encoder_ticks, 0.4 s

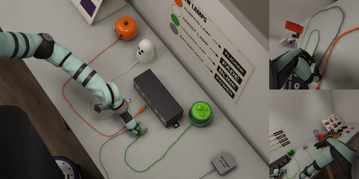R joints -20 35 15 129 85 -54 61, 361 -287 265, 32 85 -43, 93 -38 -5, 81, tips 13 -10 103, 18 89 104, 3 90 105. L joints 35 30 -54 72 54 -37 -20, 512 122 9, 32 15 -93, -42 91 0, 11, tips 15 -23 91, 15 -56 92, 5 -37 62. Torso joints 371. Base. Camera 465 -462 1641, 3 41 -91, 100 -10 -1
1821,2446,2220,3521,3011,1434,2746,81,13,-10,103,18,89,104,3,90,105,2442,2389,1435,2872,2659,1626,1826,11,15,-23,91,15,-56,92,5,-37,62,371,0,0,2048

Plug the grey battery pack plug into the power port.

1823,2447,2219,3519,3011,1433,2747,81,13,-10,103,18,89,104,3,90,105,2444,2372,1424,2830,2661,1659,1798,11,15,-22,91,14,-56,92,5,-37,62,370,0,0,2048
